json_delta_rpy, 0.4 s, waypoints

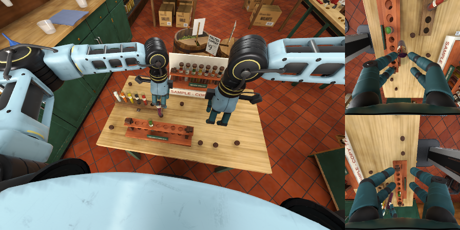R 358 -100 312, 0 0 -100, -100 2 0, 30, tips 19 -23 131, 19 23 131, -19 23 131, -19 -23 131. L 440 109 249, 0 0 -100, 100 0 0, 20, tips 19 18 133, 19 -18 132, -19 -26 131, -19 26 131. Base. Head 9 59. Camera 121 11 686, 50 8 -86, 16 -99 0

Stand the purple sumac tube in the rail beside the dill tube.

{"right": {"position": {"x": -0.1, "y": -0.6, "z": -0.1}, "rotation": {"roll": -0.1, "pitch": 0.0, "yaw": 0.0}, "grip": 0.26, "thumb": {"thumb_x": 0.0, "thumb_y": 0.2, "thumb_z": 0.0}, "index": {"index_x": 0.0, "index_y": 0.4, "index_z": 0.3}, "middle": {"middle_x": 0.0, "middle_y": -0.6, "middle_z": -0.8}, "ring": {"ring_x": 0.0, "ring_y": 0.4, "ring_z": -0.6}}, "left": {"position": {"x": -50.2, "y": -35.6, "z": -28.8}, "rotation": {"roll": -0.3, "pitch": 1.5, "yaw": -0.1}, "grip": 0.05, "thumb": {"thumb_x": 0.0, "thumb_y": -7.5, "thumb_z": -2.0}, "index": {"index_x": 0.0, "index_y": 11.6, "index_z": -4.1}, "middle": {"middle_x": 0.0, "middle_y": 0.6, "middle_z": 0.0}, "ring": {"ring_x": 0.0, "ring_y": -0.6, "ring_z": 0.0}}, "base": {"forward": -0.1, "left": 0.2, "turn_left": 0.0}, "head": {"pan": 0.1, "tilt": 0.0}}
